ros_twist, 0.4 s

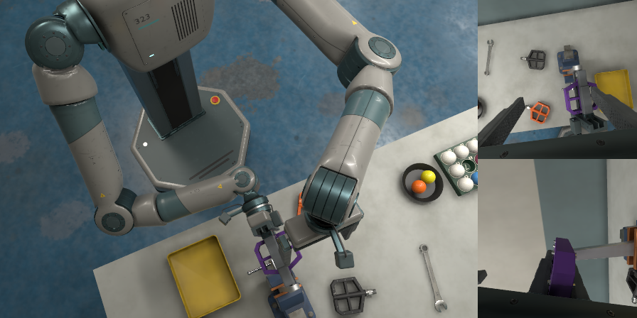R 756 -102 252, 98 -21 0, 5 25 -97, 18. L 727 -28 372, 21 -4 -98, -21 -98 0, 128. Camera 700 -203 1196, -26 18 -95, 58 82 0

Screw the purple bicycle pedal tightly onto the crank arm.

right_twist: {linear: {x: 0.000, y: 0.001, z: 0.001}, angular: {x: 2.06, y: -0.44, z: -0.02}}
right_gripper: {position: 0.000}
left_twist: {linear: {x: 0.000, y: 0.000, z: 0.000}, angular: {x: 0.00, y: 0.00, z: 0.00}}
left_gripper: {position: 0.128}
